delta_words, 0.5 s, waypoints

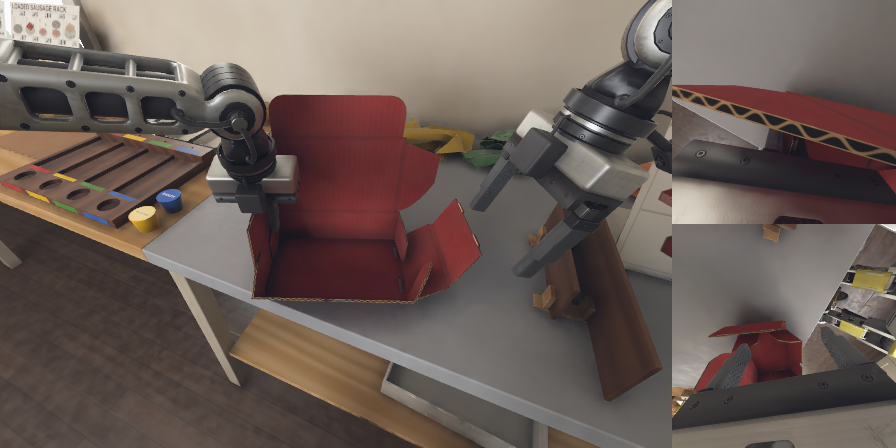R 194 236 260, -28 96 0, 8 2 -100, 98. L -106 314 366, 2 98 20, 100 -1 -3, 5. Base. Head 2 41. Camera 380, 0 65 76, 100 0 0

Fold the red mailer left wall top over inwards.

R right 22 down 40 near 3 tipnear 1 cw 6 tipleft 5 L left 1 down 4 tipaway 0 close 5
